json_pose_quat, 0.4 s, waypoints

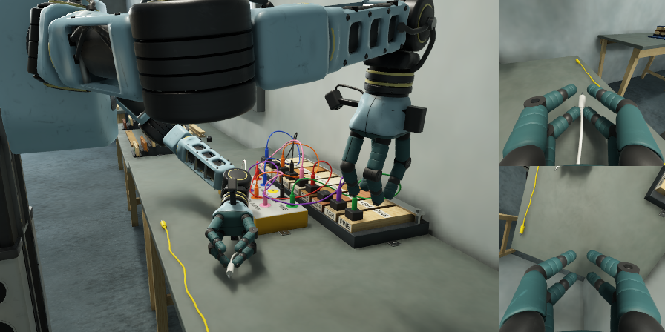R 445 -363 228, -4 8 -100, 91 42 0, 14, tips 19 -15 131, 19 15 131, -19 15 131, -19 -15 131. L 299 -153 54, -35 -90 -27, -93 36 0, 14, tips 19 15 131, 19 -15 131, -19 -9 130, -19 9 130. Base. Camera 95 -830 419, 32 91 -27, 94 -34 -2
{"right": {"position": [0.445, -0.363, 0.228], "rotation": [0.038, -0.537, -0.842, -0.024], "gripper": 0.014, "thumb": [0.019, -0.015, 0.131], "index": [0.019, 0.015, 0.131], "middle": [-0.019, 0.015, 0.131], "ring": [-0.019, -0.015, 0.131]}, "left": {"position": [0.299, -0.153, 0.054], "rotation": [0.497, 0.451, -0.658, 0.341], "gripper": 0.014, "thumb": [0.019, 0.015, 0.131], "index": [0.019, -0.015, 0.131], "middle": [-0.019, -0.009, 0.130], "ring": [-0.019, 0.009, 0.130]}, "base": [0.000, 0.000, 0.000]}

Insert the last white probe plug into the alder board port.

{"right": {"rotation": [0.038, -0.537, -0.842, -0.023], "thumb": [0.019, -0.015, 0.132], "middle": [-0.019, 0.016, 0.131]}, "left": {"position": [0.308, -0.149, 0.153], "rotation": [0.446, 0.374, -0.784, 0.216], "gripper": 0.013, "thumb": [0.019, 0.015, 0.132], "middle": [-0.022, 0.000, 0.126], "ring": [-0.021, 0.000, 0.126]}}
